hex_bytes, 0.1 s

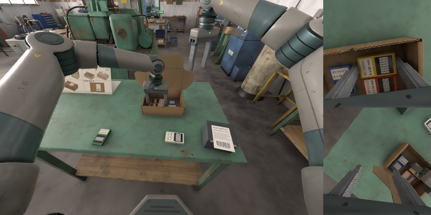R 190 236 566, 0 100 0, -87 0 -50, 79. L -30 459 494, 0 100 0, -100 0 5, 89. Base. Head 1 43. Camera 483, 0 69 73, 100 0 0

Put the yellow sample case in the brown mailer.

8008008008008008006247FA8098038067F980439E800800800800800
